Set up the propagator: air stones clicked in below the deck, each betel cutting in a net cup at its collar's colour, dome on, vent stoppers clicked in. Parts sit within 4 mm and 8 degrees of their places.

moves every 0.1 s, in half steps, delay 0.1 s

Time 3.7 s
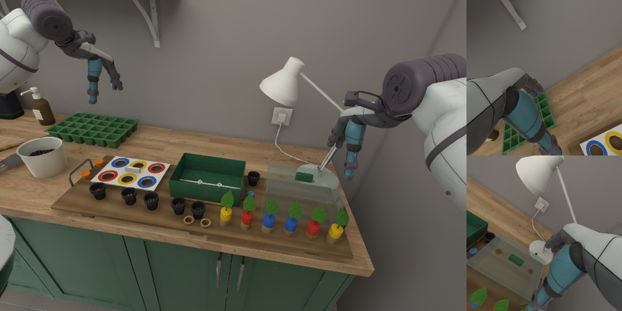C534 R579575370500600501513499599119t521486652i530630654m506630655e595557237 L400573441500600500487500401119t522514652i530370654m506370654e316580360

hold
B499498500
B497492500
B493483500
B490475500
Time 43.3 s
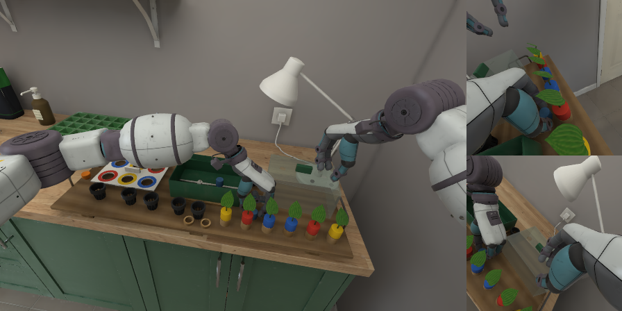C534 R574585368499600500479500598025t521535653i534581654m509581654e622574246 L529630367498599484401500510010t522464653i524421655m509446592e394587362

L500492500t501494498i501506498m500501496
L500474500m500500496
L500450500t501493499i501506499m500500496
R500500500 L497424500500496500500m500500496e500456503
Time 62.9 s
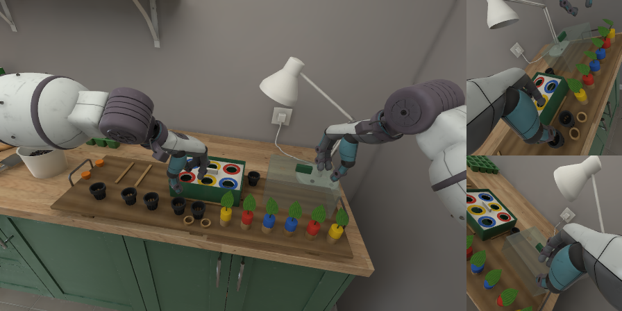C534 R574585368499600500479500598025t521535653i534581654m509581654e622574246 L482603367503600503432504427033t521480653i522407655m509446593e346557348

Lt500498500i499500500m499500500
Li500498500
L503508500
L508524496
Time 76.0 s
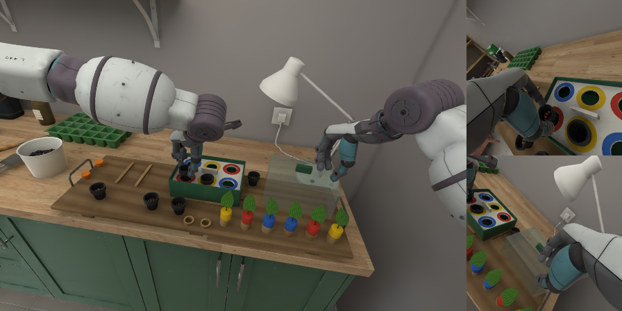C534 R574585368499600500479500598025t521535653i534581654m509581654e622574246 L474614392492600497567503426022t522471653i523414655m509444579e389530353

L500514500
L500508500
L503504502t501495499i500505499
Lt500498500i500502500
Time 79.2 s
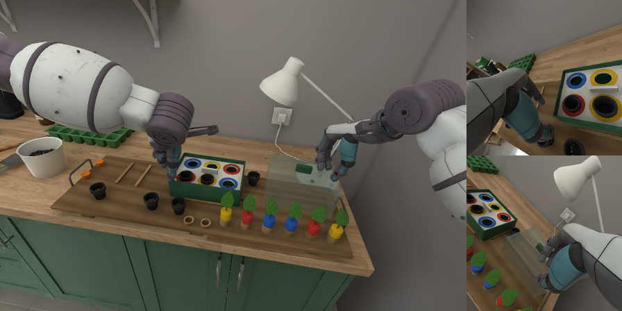C534 R574585368499600500479500598025t521535653i534581654m509581654e622574246 L458606379495600501542503409031t521478653i521407655m509445593e358523342

L438488446502532494500e381532457
L451492458501526496500e401548470
L472496478500514497500e443538484
L489498495
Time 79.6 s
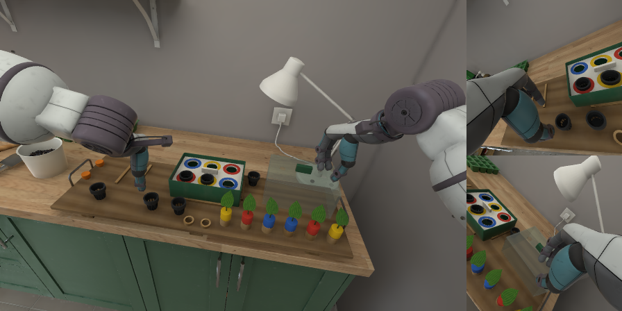C534 R574585368499600500479500598025t521535653i534581654m509581654e622574246 L446604369499600504521504402031t521478653i521407655m509445593e338530335

hold
hold
hold
hold
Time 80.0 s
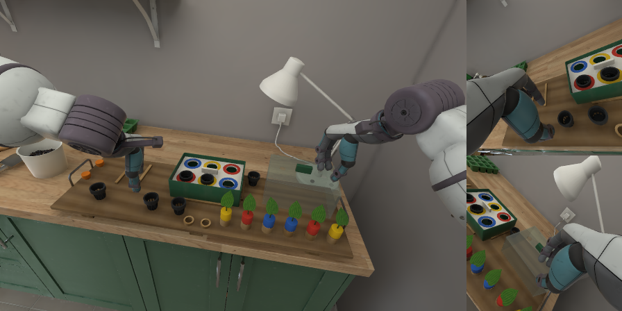C534 R574585368499600500479500598025t521535653i534581654m509581654e623574246 L446604368500600504521504402031t521478653i521407655m509445593e338530335

hold
L497500500
hold
hold
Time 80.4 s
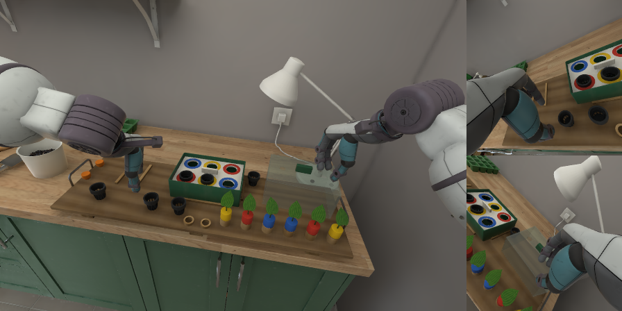C534 R574585368499600500479500598025t521535653i534581654m509581654e622574246 L446604368500600503521503402031t521478653i521407655m509445593e338530335

hold
L508520503
L514538508
L519552511
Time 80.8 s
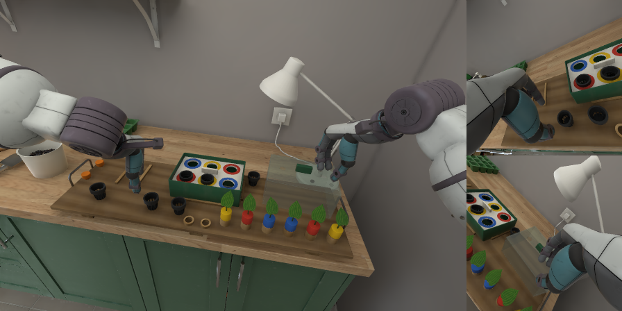C534 R574585368499600500479500598025t521535653i534581654m509581654e622574246 L447607369499600503521503402031t521478653i521407655m509445593e340532337

L520552514e523518523
L516556512e523522523
L513554506e519522521
L507548505
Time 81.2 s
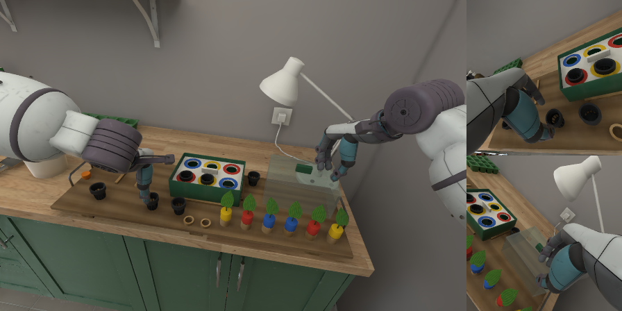C534 R574585368499600500479500598025t521535653i534581654m509581654e622574246 L450618371499600503521503402031t521478653i521407655m509445593e344536342

L505538503t500498500i500503500
L502524501t500494500i501506500
L500510500i501506500
L500502500t500495500i501506500
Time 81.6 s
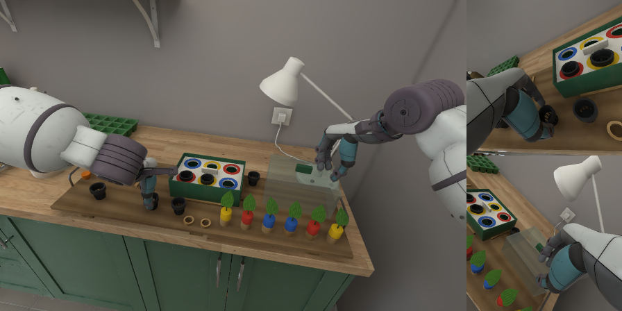C534 R574585368499600500479500598025t521535653i534581654m509581654e622574246 L451624372499600503521503402025t521474653i522411655m509445593e345539343

Lt500499500i500502500
Lt500496499i500505499m500501498
Lt501494499i501508498m500501496
hold
Lt501492499i501507499m500500496
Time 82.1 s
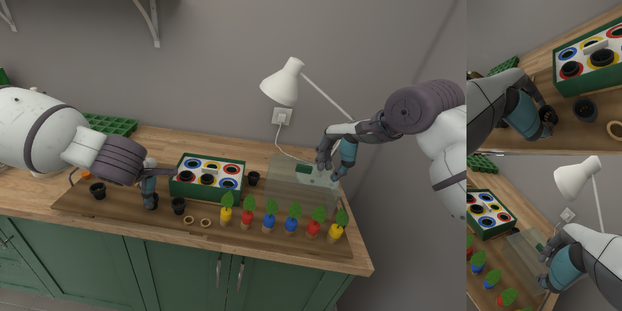C534 R574585368499600500479500598025t521535653i534581654m509581654e622574246 L451624372500600503521503402023t521473653i522414655m509446590e345539344

Lt500492499m500500496
L503500500m500500496
Lm500500496
hold
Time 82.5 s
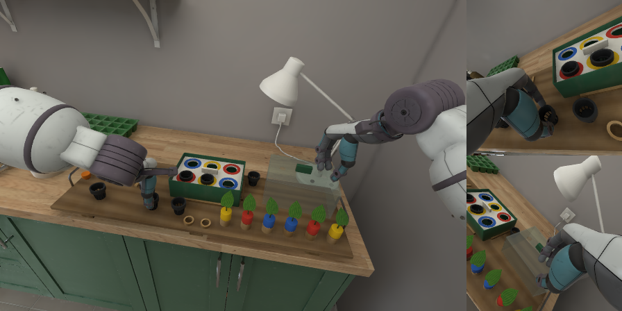C534 R574585368499600500479500598025t521535653i534581654m509581654e622574246 L451624371500600503521503402022t521472653i522413655m509446585e346539344

Li501508499m500500496
hold
hold
L500498500m500499498
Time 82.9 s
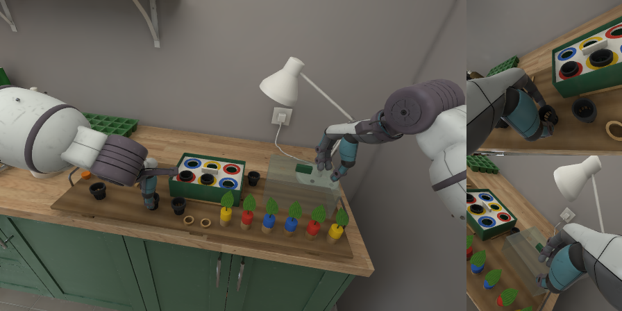C534 R574585368499600500479500598025t521535653i534581654m509581654e622574246 L451624371500600503521503402022t521472653i522414655m509446581e346539344

L500484500
L500464500e495478489
L502440504500498500500e499464484
L508418513500494500500e506456485
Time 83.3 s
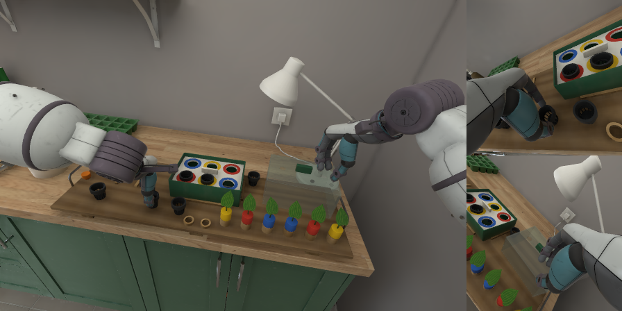C534 R574585368499600500479500598025t521535653i534581654m509581654e622574246 L451619372500600503521503402022t521472653i522414655m509445579e345536342

L521412529500486500500e528456495
L536424550499476502500e554460511
L546448569499470502500e577470523
L554470582500468500500e590482529
